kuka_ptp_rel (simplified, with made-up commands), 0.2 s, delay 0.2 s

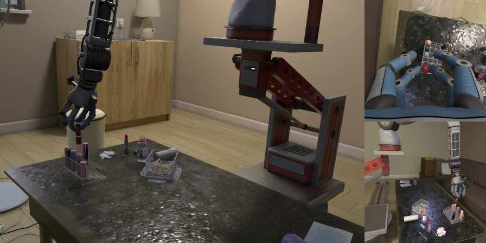R joints 25 72 98 -104 19 -114, 767 -317 607, 9 -40 -91, -98 -20 -1, 33, tips 18 -25 147, 18 25 146, -18 14 145, -18 -14 145. Torso joints 430. Base. Camera 1303 753 938, -67 -69 -26, -73 69 5

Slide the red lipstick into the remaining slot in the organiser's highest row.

PTP_REL {A1 0.06, A2 0.18, A3 -0.31, A4 0.26, A5 -0.04, A6 -0.34}
GRIP(33.9)
